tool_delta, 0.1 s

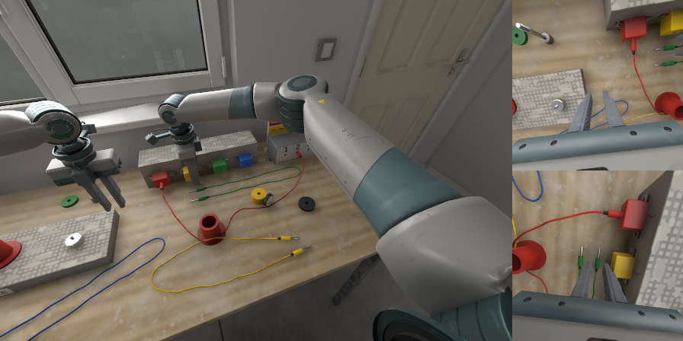R -215 524 525, 0 100 0, -33 0 94, 24. L -398 470 369, 0 100 1, 94 0 34, 24. Base. Camera 591, 0 68 73, 100 0 0

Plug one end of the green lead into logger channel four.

R501500503500500499500 L499498499500499500500 B500500500
